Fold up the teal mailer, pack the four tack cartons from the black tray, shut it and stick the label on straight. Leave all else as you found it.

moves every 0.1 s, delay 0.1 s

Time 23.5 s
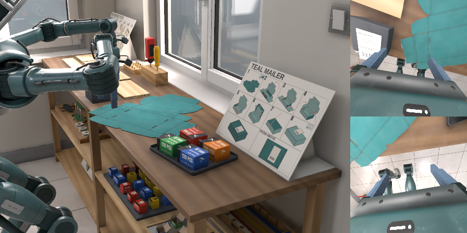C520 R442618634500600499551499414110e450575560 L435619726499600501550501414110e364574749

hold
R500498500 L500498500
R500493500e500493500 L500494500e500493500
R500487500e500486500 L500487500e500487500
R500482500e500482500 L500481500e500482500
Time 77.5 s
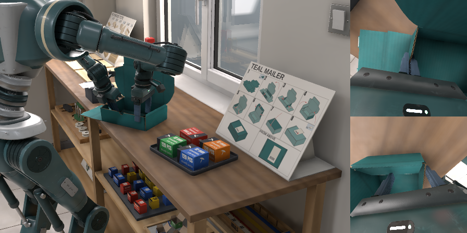C520 R471644665492599508460504409080e500570592 L440653703525590536580501441002e374561714

hold
hold
hold
R503502498500498500500
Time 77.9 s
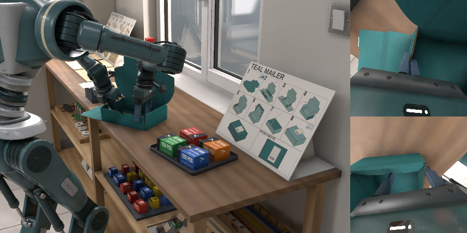C520 R471644665489599505460500409080e500570593 L440653703525590536580501441002e374561714

R503502496500496500509
R502503494500495500500
R502503493500494500521
R504503493500491499500
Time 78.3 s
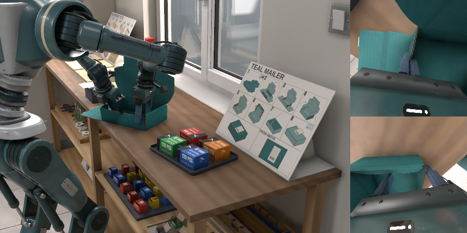C520 R472645663489599505467501406098e500569591 L440653703525590536580501441002e374561714

R507503495500487499509
R509502496501484500500
R510502497501482500503
R509503501501482499500
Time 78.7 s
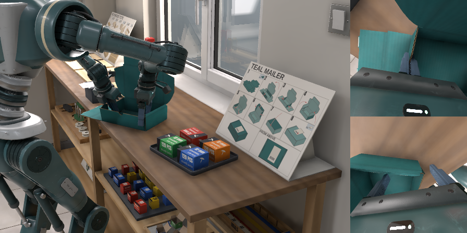C520 R474645661489599505487504401110e501568589 L440653703525590536580501441002e374561714

R508503504501483499492
R508502506501483499500
R508502507502482498482
R508502507502482498500e500496507
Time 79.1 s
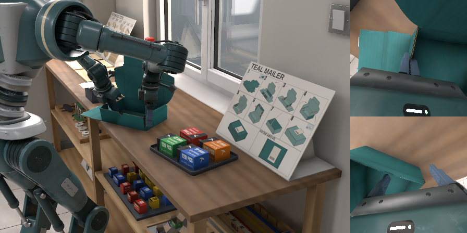C520 R478646663491599505518507402093e501568590 L440653703525590536580501441002e374561714

R507502507501483499488
R506502508501483499500
R505503506501483499489
R503503507501483499500
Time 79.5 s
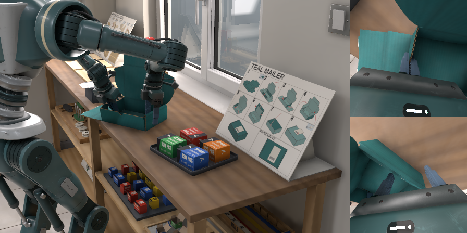C520 R480646665491599505541508409078e501567593 L440653703525590536580501441002e374561714

R502502506500483498490
R502502506501483499500
R503503506501483499490
R502502507501482499500
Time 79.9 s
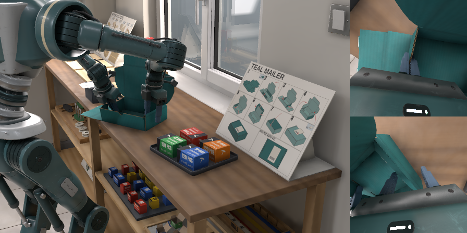C520 R481646668492600505564509424060e500567596 L440653703525590536580501441002e374561714

R502503506500483499490
R502504506500485498500
R503506504499487497492
R502511502497492494500e496500513
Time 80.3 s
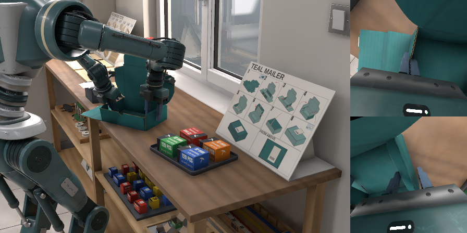C520 R482647670494600504581507442041e499568599 L440653703525590536580501441002e374561714

R503515500495498492500e494502517
R503516499495500493500e494504514
R504513498496501494497
R505507497498501497500
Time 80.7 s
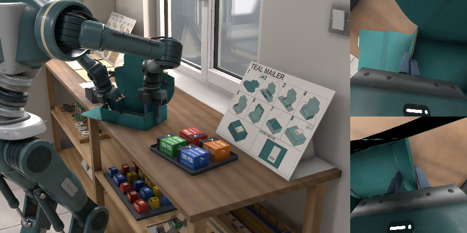C520 R482652671503600498585497447036e497568605 L440653703525590536580501441002e374561714

R506503496500501500491
R507502495500501501500
R509501496500501501490
R509501496499501500490
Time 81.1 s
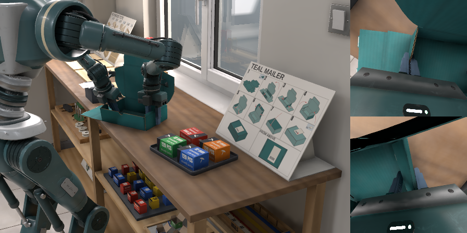C520 R482652670502600499584498446029e498569603 L441653703526590536580500440002e374561714

R508502495499501499490
R507502496499501499490
R506501497499501500490 L496511500500500502500
R505501497499501500490
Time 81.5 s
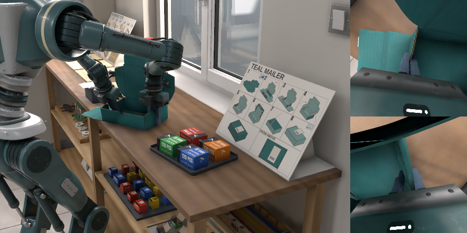C520 R483652670500600500584500446021e498569601 L441653703527590535580500440002e374561714

R504501498499501499490
R503501498498501499491
R503501498498501499492
R502501499499501499492
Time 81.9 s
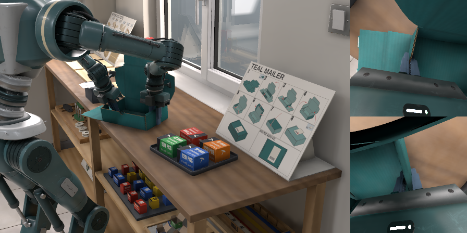C520 R484652669500600500584500446015e498568601 L441653703527590535580500440002e374561714

R502501499499501499493
R501501499499501499493
R501501499499500499494
R501501500499500500494
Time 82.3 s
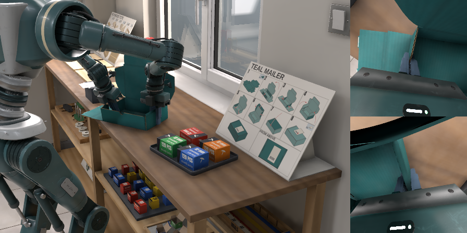C520 R484652669500600501584500446011e498568601 L441653703526590535580500440002e374561714

R500501500499501500495
R500501500499501500495
R500501500499500500495
hold
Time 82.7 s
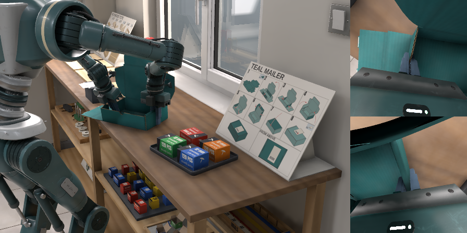C520 R485652669500600500584500446009e498568601 L441653703526590535580500440002e374561714

hold
hold
R499503501499500500506
R500506501
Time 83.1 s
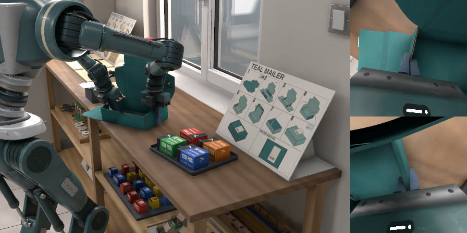C520 R485652669501600500584500446008e498569601 L441653703526590536580500440002e374561714

R500507501
R500506502498500500500
hold
hold
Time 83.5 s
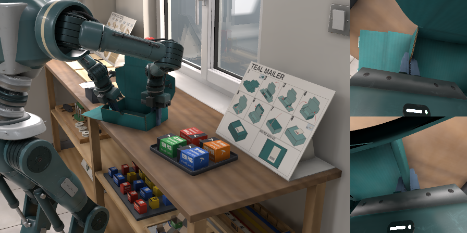C520 R485653669500600500584500446009e498569601 L441653703526590536580501440002e374561714

hold
L499509499499499501514
L501506499497498502500
L504503498496497502500
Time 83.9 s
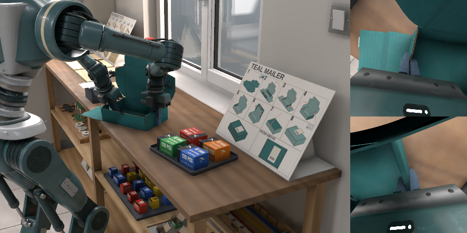C520 R485653669500600500584500446009e498569601 L441653703525590536581501441005e374561714

L508500496497497501500
L507497497497497501500
L505492499497498501500
L503483500496499502500
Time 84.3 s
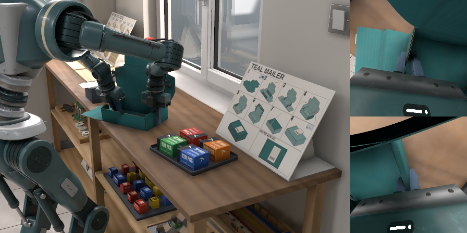C520 R485653669500600500584500446009e498569601 L443652702521592532583501444016e376560713

L500474500494499504500e498480505
L495468502492500505500
L488468504490500505500
L473479509489500505500
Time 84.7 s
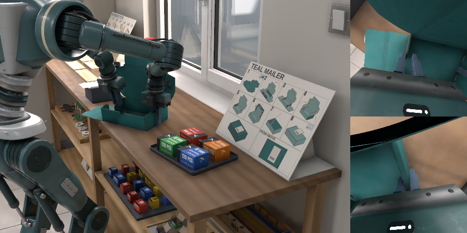C520 R485653669500600500584500446009e498569601 L441638702514597521584500445016e371551717

L459493514489501504484
L453504515488501500500e449499516
L455511513487500497500e443502513
L459517510487501493500e444510507
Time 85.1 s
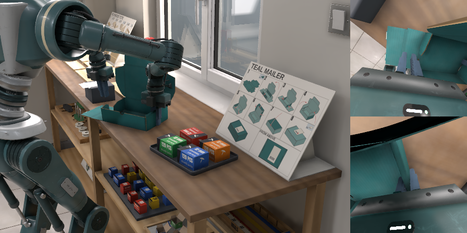C520 R485653669500600500584500446009e498569601 L422638708513599503583490445000e350550724

L465521508487501491500e446515502
L471521507488501490500e455514498
L476519506490500491500
L484513504493500494500
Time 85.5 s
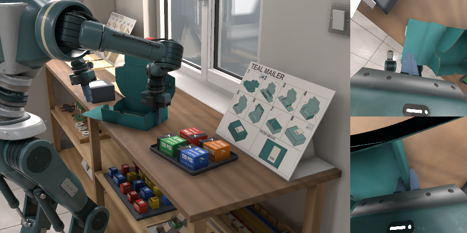C520 R485653669500600500584501446009e498569601 L408646712527595484579469448000e329556725

L491508502496500497500
L496504501
hold
hold
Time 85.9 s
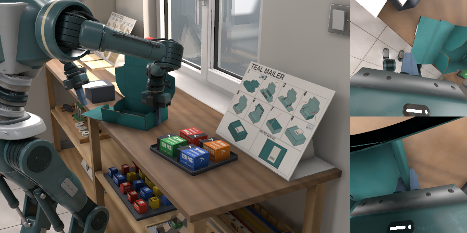C520 R485653669500600500584500446009e498569601 L405648712530594481579465449000e325558724

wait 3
L501500500
L501500500499501500500
hold
L500501500500500500500
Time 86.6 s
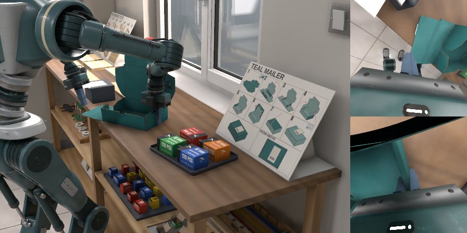C520 R485653669500600500584500446009e498569601 L405648712529593480578465449000e326558724

hold
R500507499499500499490 L505501497502499500500
R500510499 L514502491505499499500
R500511499 L523503485508498498500
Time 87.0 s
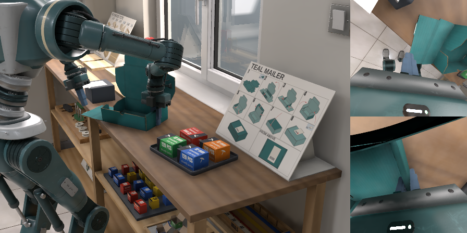C520 R485653669499600500584501446009e498569601 L408648710530594484578466448000e328558724

L528504481509498498500
L529505479507498498500
L527505478504499497500e526511498
L524505479e523508498
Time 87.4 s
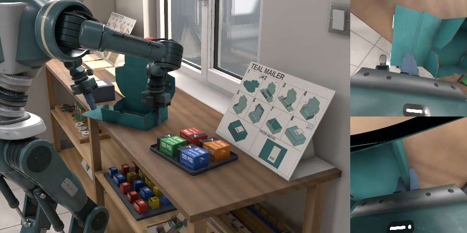C520 R485653669499600500584501446008e498569601 L420650700535594495578468446000e340562724

L524504480499500498500e522511496
L527503483496500497500e521509496
L529502488492501497500
L529501488491502497500
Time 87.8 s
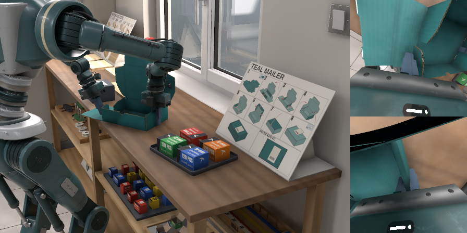C520 R485653669499600500584501446008e498569601 L431652692538592489577462448000e349565722

L526500483493501495500
L520500477495500494500
L513500475497500495500
L507501477498501497500
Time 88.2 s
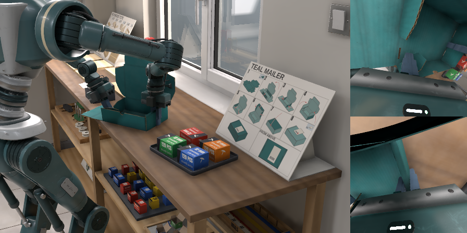C520 R485653669499600500584501446008e498569601 L440652682544588482573453451000e354570719

L504500484
L502500497
L500501510e500493502
R500511499 L496502525501500502500
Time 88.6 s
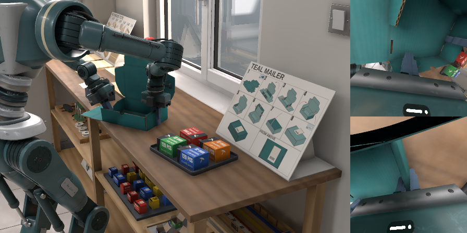C520 R485653669499600500585501447008e498569601 L440651682545587481572452450000e355570719

L490501533503499505500
L480501532505499506500
L471501528507499506500
L465500525507499506500e478487507
